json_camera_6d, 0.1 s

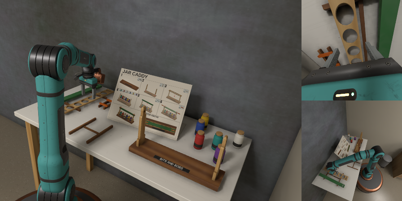R -389 -34 1520, -10 89 44, -83 -32 46, 80. Camera 735, 10 -89 -44
{"arm": {"position": [-0.389, -0.034, 1.520], "rotation": [-0.550, 0.324, -0.770, -0.830, -0.317, 0.460], "gripper": 0.080}}

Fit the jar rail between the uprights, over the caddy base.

{"arm": {"position": [-0.391, -0.016, 1.529], "rotation": [-0.550, 0.327, -0.768, -0.829, -0.322, 0.457], "gripper": 0.080}}
